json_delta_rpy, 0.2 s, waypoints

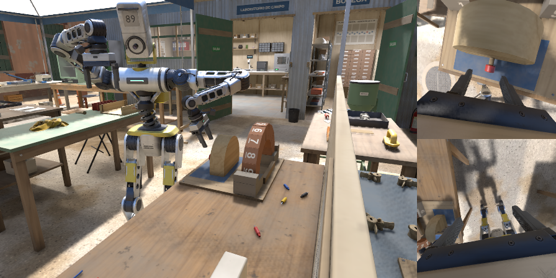R 427 8 409, 0 0 -100, 0 -100 0, 110. L 196 379 125, -20 35 -92, 93 -23 -28, 62. Base. Camera 1370 623 507, -94 -19 -30, -20 98 -1

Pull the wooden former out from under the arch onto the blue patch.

{"done": true}
